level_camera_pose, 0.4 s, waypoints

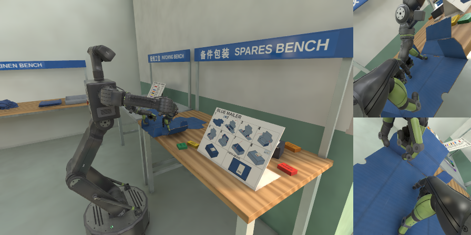R -103 531 1352, -2 100 6, -48 -6 87, 75, tips 15 -19 119, 16 97 126, 6 43 74, -10 40 66, -22 39 60. L -224 480 1346, 33 94 2, -94 33 -4, 32, tips 16 -15 108, 16 -79 109, 6 -44 74, -10 -40 66, -22 -39 60. Base. Camera 543, -1 31 95, 100 3 0
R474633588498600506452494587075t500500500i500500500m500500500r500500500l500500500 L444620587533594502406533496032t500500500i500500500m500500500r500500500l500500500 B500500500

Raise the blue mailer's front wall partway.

R474636587499600502452497588059t502504502i500495501 L436633581536593508409537484032r500499499l501500499
